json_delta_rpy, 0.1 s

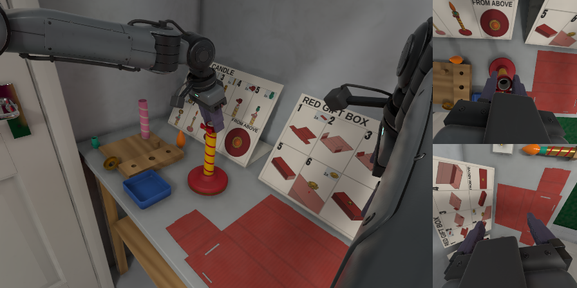R 426 -199 297, 33 4 -94, -89 -32 -33, 94. L 471 205 209, 33 -3 -94, -9 -100 0, 34. Base. Camera 33 -230 540, 61 58 -54, 72 -69 7

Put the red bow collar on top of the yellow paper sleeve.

{"left": {"rotation": {"roll": 0.1, "pitch": 0.2, "yaw": 0.0}, "grip": 0.25}}
